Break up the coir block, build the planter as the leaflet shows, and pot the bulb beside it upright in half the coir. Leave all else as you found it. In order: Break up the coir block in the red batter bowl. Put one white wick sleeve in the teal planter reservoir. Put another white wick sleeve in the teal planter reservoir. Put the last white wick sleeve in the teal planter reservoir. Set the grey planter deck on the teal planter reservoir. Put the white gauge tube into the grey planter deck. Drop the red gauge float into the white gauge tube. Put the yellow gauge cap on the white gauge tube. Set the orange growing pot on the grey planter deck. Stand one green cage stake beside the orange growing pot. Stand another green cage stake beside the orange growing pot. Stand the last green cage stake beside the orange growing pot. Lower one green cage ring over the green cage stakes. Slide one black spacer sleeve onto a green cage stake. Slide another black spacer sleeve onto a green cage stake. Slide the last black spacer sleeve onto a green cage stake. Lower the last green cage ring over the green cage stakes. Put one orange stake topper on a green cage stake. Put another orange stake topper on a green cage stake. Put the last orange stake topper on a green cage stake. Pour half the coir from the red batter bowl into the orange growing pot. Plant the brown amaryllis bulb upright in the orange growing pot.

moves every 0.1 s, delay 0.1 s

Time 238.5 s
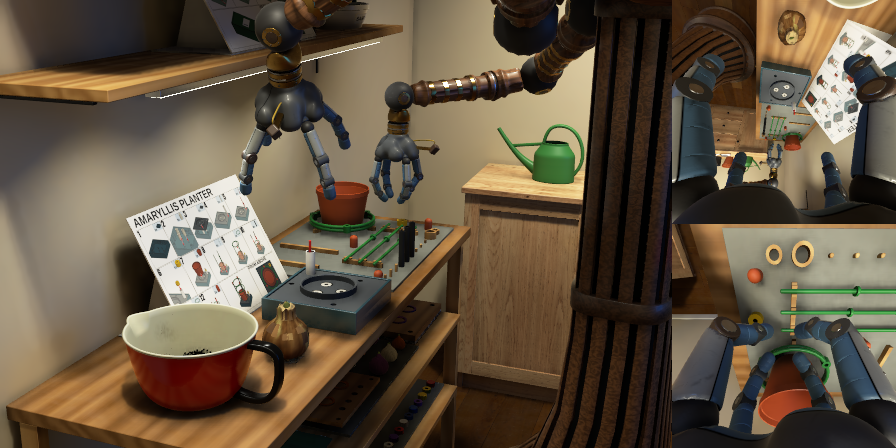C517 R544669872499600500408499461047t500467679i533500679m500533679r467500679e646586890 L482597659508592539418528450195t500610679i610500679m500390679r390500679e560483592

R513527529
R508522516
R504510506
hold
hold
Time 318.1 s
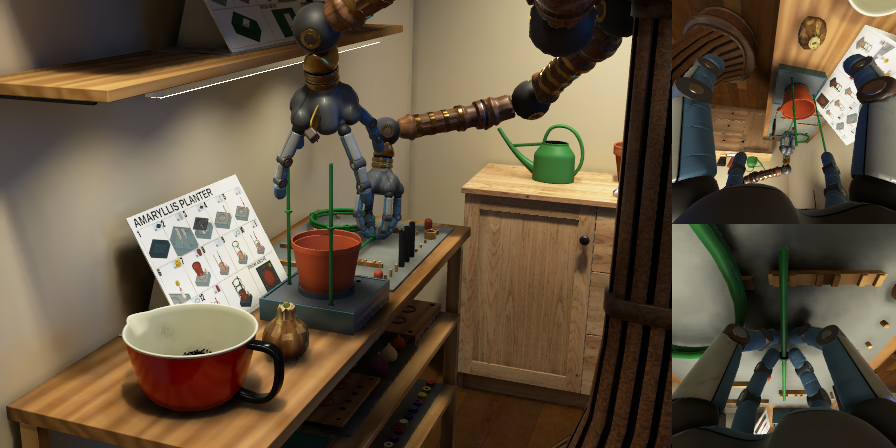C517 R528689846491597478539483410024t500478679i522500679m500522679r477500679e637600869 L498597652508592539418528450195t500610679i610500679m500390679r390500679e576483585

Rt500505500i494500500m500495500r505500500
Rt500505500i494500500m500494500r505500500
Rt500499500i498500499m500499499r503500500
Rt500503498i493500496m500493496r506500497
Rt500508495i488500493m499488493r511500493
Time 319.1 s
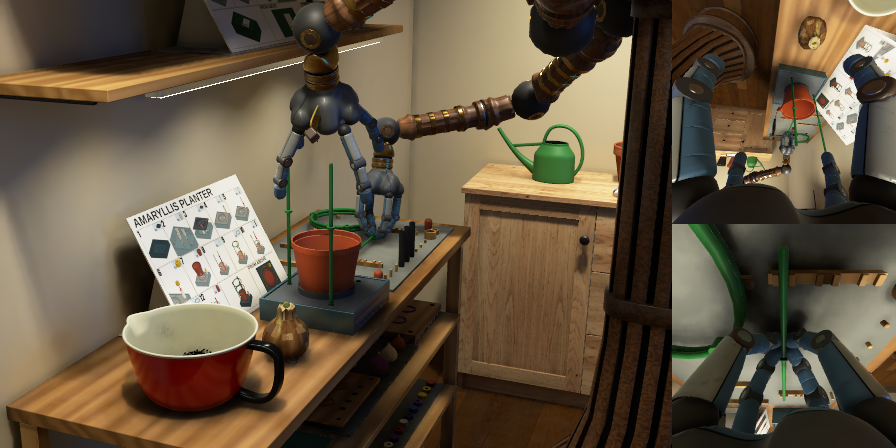C517 R528690846491597478539483410009t500485678i514501678m502514678r485498677e637600869 L498597652508592539418528450195t500610679i610500679m500390679r390500679e576483585

R501468501i487498493m497488493r511503494e501487510
R501461500e501486510
R501462496501498501500e500486509
R500466486504493504500i488497493r512504493e499487508
R499470476508488507500
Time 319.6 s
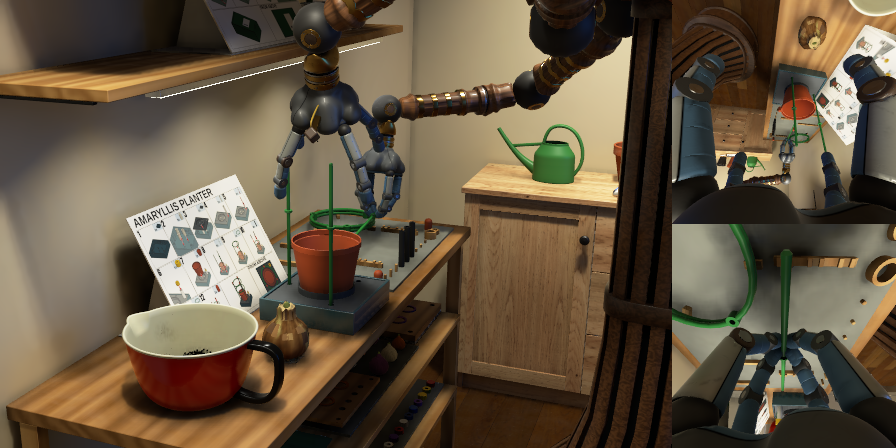C517 R528672844489597480542486410008t500486677i513501678m501514678r485498678e638594874 L498597652508592539418528450195t500610679i610500679m500390679r390500679e576483585

R499472470511485508500
R499473467512484509500
R498473466512484509500i488496493m496488493r512505493
R498475465512483509500
R498476466512483510500
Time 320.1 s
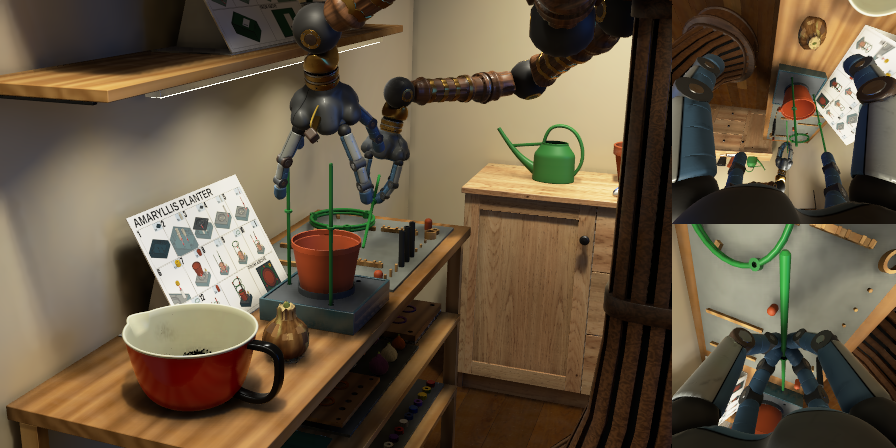C517 R526658829478598495564510424008t500486677i513501678m501514678r485498678e636587878 L498597652508592539418528450195t500610679i610500679m500390679r390500679e576483585

R499477465511484510500
R499477464511484509500
R499479463512484509500i489495493m495488493r512506493
R499480463512484509500
R499481463512483509500
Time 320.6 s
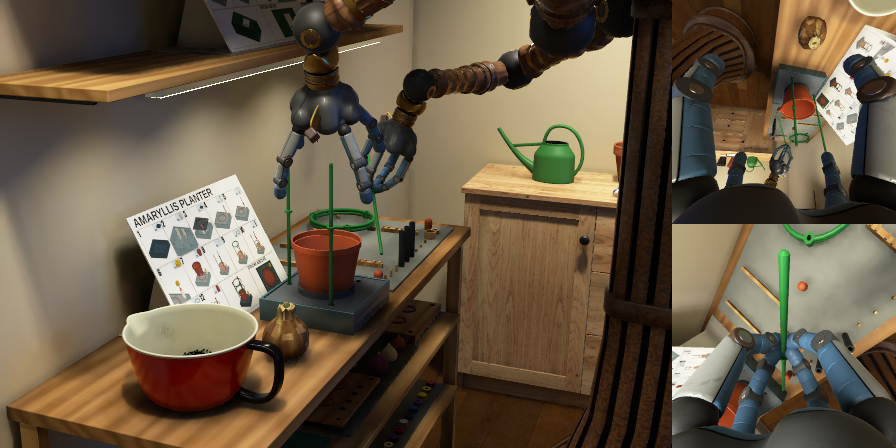C517 R524646810460592508579538453008t500486677i513501678m501514678r485499678e626580877 L498597652508592539418528450195t500610679i610500679m500390679r390500679e576483585

R499481463512483510500
R500481463511484510500
R499481463511484509500
R499481463512483509500
R499481463512484510500i489494494r512507493
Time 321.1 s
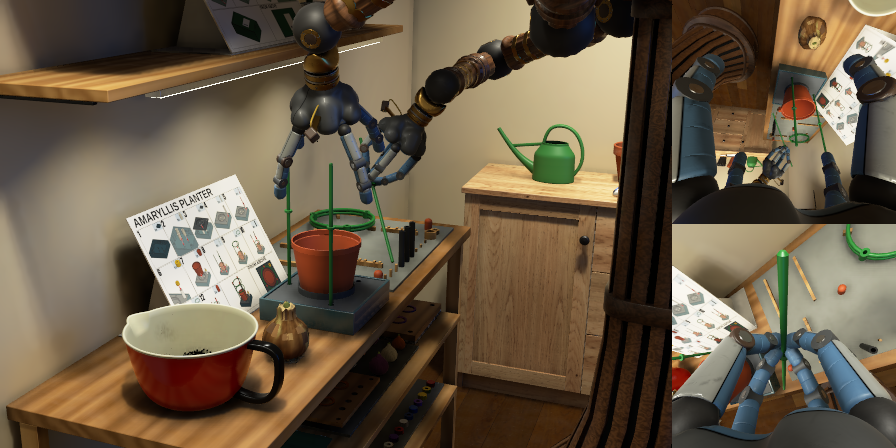C517 R522634787440579512579561494008t500486677i513500677m501514678r485499678e611573873 L498597652508592539418528450195t500610679i610500679m500390679r390500679e576483586

R499481463512484510500
R499481463512483510500
R499482464512484509500
R499482464512484509500m494487493r512507493
R498484463512483510500
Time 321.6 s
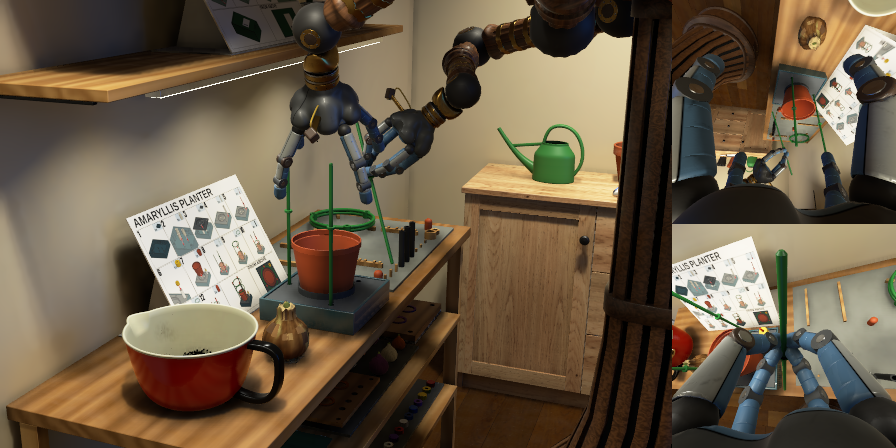C517 R520624768425565509565571529008t500486677i513500678m501514678r485499678e594563863 L498597652508592539418528450195t500610679i610500679m500390679r390500679e576483586

R498488462512483510500
R497491461512484509500
R496494461512484509500
R496498462511484509500
R497505468509486508500i489494494m493487492r513508492
